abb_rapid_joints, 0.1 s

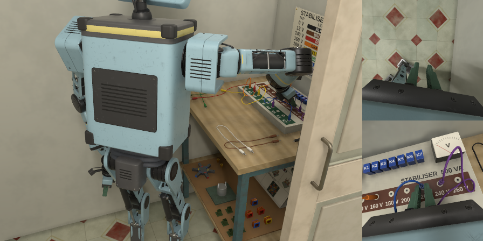R joints 93 63 -116 87 -133 57 -81, 505 -544 881, 34 -45 -83, -78 -62 1, 11. L joints 31 25 -123 63 29 -41 33, 34 288 473, -15 21 -97, 88 47 -4, 20. Torso joints 508. Base. Camera -1054 -537 1682, 80 30 -52, 34 -94 -2
T_ROB_R: MoveAbsJ [93.5,62.8,-116.3,87.1,-132.6,57.3,-80.7], vmax, fine, tool0;
T_ROB_R: g_MoveTo 10.6;
T_ROB_L: MoveAbsJ [31.1,25.0,-123.3,62.7,29.1,-40.9,33.4], vmax, fine, tool0;
T_ROB_L: g_MoveTo 20.3;
Set_torso [507.7];
Set_base [0.0,0.0,0.0];

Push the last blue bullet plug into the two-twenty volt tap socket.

T_ROB_R: MoveAbsJ [93.3,62.6,-116.2,86.6,-131.9,57.0,-81.2], vmax, fine, tool0;
T_ROB_R: g_MoveTo 29.6;
T_ROB_L: MoveAbsJ [31.1,25.0,-123.3,62.7,29.2,-40.9,33.3], vmax, fine, tool0;
